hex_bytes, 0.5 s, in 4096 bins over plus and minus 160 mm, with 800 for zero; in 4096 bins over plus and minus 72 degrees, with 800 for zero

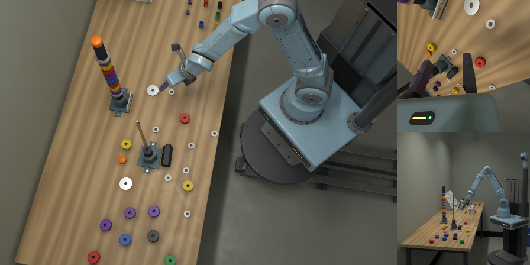R -74 1330 677, -51 86 0, 66 39 64, 56. Base. Camera 2211, 1 94 34, 100 -1 0

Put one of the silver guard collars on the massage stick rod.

9BF922CA989C8FF4A538F800800800
